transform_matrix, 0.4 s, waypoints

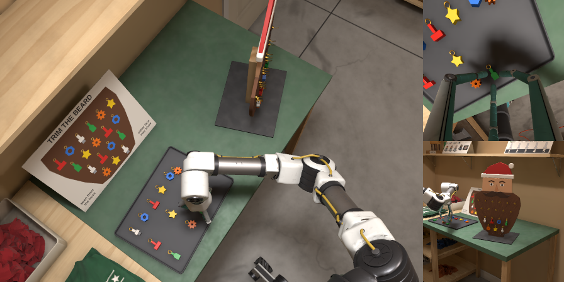R 480 -51 39, 0 0 -100, -68 -74 0, 33, tips 0 -23 199, 20 12 200, -19 11 199. Base. Camera 195 87 1415, 31 -23 -93, -66 -75 -3
matrix: 0.738 -0.675 0.000 0.480 -0.675 -0.738 -0.002 -0.051 0.002 0.002 -1.000 0.039; gripper: 0.033; thumb: 0.000 -0.023 0.199; index: 0.020 0.012 0.200; middle: -0.019 0.011 0.199
base: 0.000 0.000 0.000

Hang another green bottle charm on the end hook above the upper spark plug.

matrix: 0.765 -0.644 -0.003 0.481 -0.644 -0.765 -0.001 -0.052 -0.001 0.003 -1.000 0.017; gripper: 0.025; thumb: 0.000 -0.019 0.199; index: 0.016 0.009 0.200; middle: -0.015 0.009 0.199
